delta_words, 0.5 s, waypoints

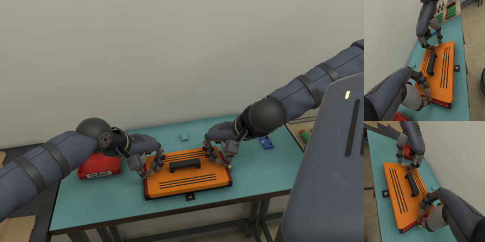R 64 557 485, 0 100 -1, -75 0 66, 23, tips 15 28 124, 24 66 126, 6 66 125, -10 40 66, -21 39 60. L -120 557 457, 0 100 0, -68 0 -73, 23, tips 15 -27 124, 24 -66 126, 7 -65 125, -10 -40 66, -21 -39 60. Base. Camera 608, -4 65 76, 100 6 0

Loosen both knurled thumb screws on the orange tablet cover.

R left 1 cw 56 open 1t500500500i500500500r500500500l500500500 L right 0 cw 56 open 1t500500500i500499500r500500500l500500500 B500500500
